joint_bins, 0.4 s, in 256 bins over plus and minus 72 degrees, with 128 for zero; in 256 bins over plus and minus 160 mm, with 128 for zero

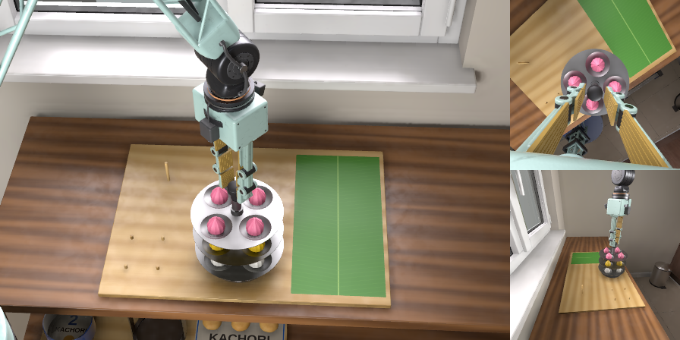R joints 52 31 122 0 27 -8, 413 -492 253, 0 0 -100, -69 -72 0, 42. Torso joints 228. Base. Camera -663 -647 1509, 66 7 -75, 8 -100 -2

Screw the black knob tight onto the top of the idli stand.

128 128 128 129 128 65 61 128 128 128 128
